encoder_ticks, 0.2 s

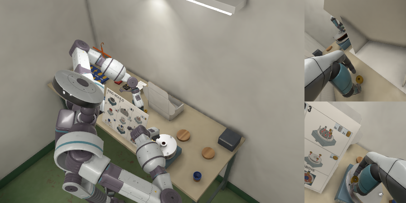R joints 83 27 -96 136 27 -81 72, 402 126 936, 0 1 -100, 77 64 1, 12, tips 20 35 154, 24 81 155, 9 55 87. L joints 99 106 -120 120 115 -37 -78, 315 476 845, 0 0 -100, -42 91 0, 25, tips 21 -26 153, 22 -89 155, 9 -54 93. Torso joints 518. Base. Camera 388 -939 2440, 2 69 -72, 100 -7 -4
2991,2351,955,3596,2357,1129,2863,12,20,35,154,24,81,155,9,55,87,3169,3255,679,3418,3362,1628,1164,25,21,-26,153,22,-89,155,9,-54,93,518,0,0,2048

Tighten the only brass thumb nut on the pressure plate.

2991,2350,955,3595,2358,1127,2863,18,19,32,154,26,85,155,9,55,86,3169,3255,679,3418,3362,1628,1164,25,21,-27,153,22,-90,155,9,-54,93,518,0,0,2048
